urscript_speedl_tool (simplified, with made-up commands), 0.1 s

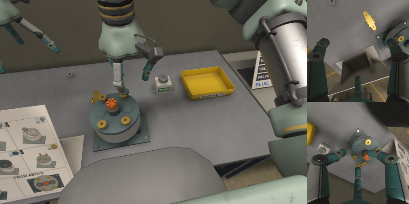R -61 271 283, 1 100 0, -95 1 -32, 59, tips 0 -41 147, 31 18 147, -31 18 147. L -378 261 391, 0 100 0, 98 0 18, 142, tips 0 82 147, 71 -41 147, -71 -41 147. Camera 569, 0 79 61, 100 0 0

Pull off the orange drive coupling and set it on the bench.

right: speedl(in_tool([-0.046, 0.102, 0.074, 0.02, -0.03, -0.12]), a=5)
right: rq_move(173)
right: set_thumb([0.000, 0.041, -0.020])
right: set_index([-0.084, -0.049, -0.040])
right: set_middle([0.084, -0.049, -0.040])
left: speedl(in_tool([0.000, 0.000, 0.000, 0.00, 0.00, 0.00]), a=5)
left: rq_move(0)
left: set_thumb([0.000, 0.000, 0.000])
left: set_index([0.000, 0.000, 0.000])
left: set_middle([0.000, 0.000, 0.000])
